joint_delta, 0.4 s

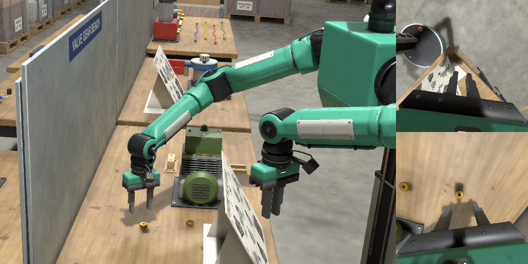R joints 62 28 -88 65 -108 69 -68, 674 -215 67, 1 0 -100, 95 30 0, 50. L joints 109 67 -122 125 -92 74 -11, 452 324 319, -1 0 -100, 92 39 -1, 19. Torso joints 782. Base. Camera 924 1454 933, -23 -91 -34, -97 23 6

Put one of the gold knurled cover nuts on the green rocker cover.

R474468491465486471506500 B500500500
